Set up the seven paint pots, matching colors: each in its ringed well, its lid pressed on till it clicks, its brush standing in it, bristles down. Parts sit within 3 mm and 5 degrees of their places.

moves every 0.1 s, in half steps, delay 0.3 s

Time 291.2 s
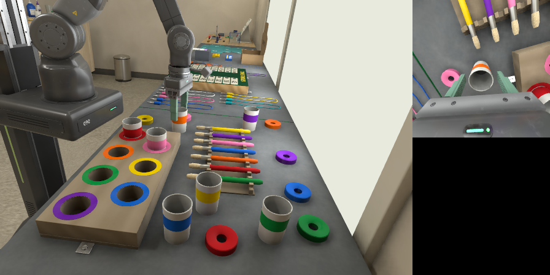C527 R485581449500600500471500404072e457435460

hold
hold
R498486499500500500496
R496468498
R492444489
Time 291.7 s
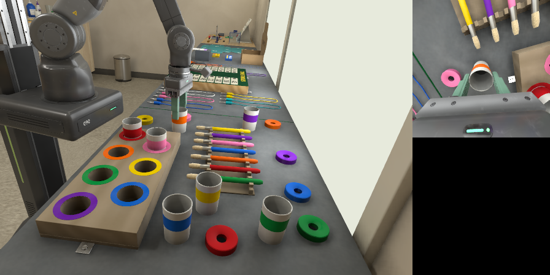C527 R485581449500600500471500404051e457435460

R484426474
R471422451
R459430431
R451446416
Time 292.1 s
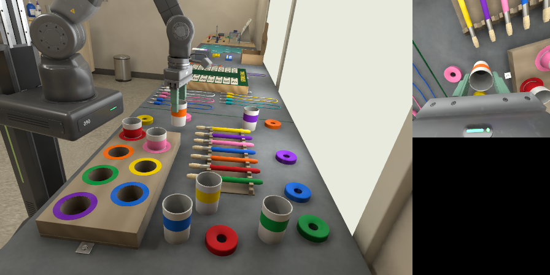C527 R483571446500600500471500404051e445428457

R448460410
R445472406
R446478404
R444484403
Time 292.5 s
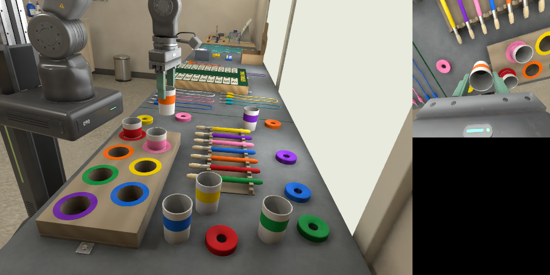C527 R474558429500600501471501404051e428421448

R442492402
R444508403
R448524410
R461544428
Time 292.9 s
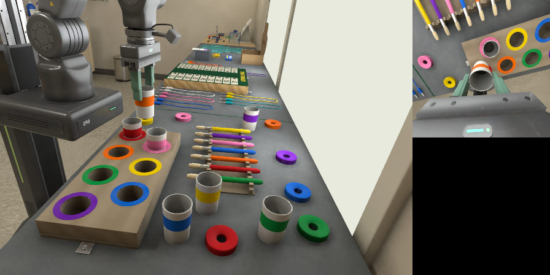C527 R462555409501600501471501404051e420420441

R474558450
R487554473
R494538490
R498518499
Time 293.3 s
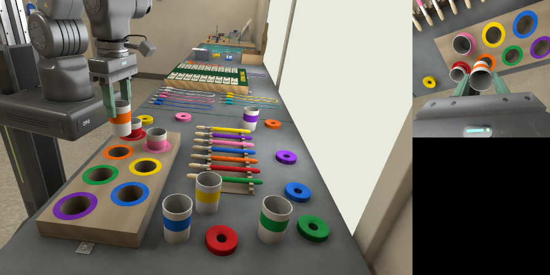C527 R453563393500600501471501404051e428423430

hold
R499500502
hold
hold
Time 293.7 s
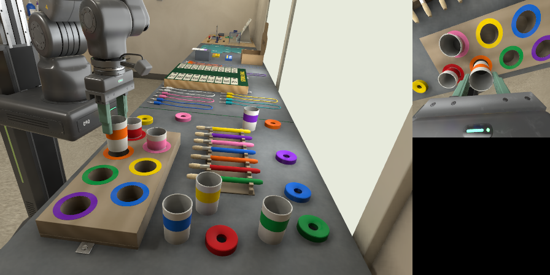C527 R452568391500600500471500404051e432426426

hold
hold
R500500504
hold
R499498502
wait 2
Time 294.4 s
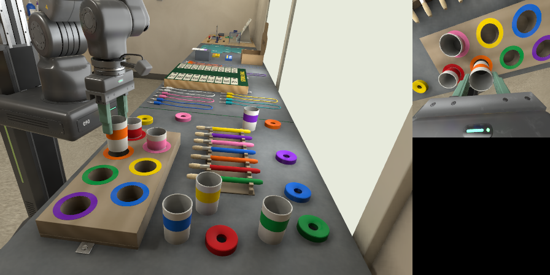C527 R453568392500600500471500404051e432426426

R500512500
R500526500
R500540500
R499546502
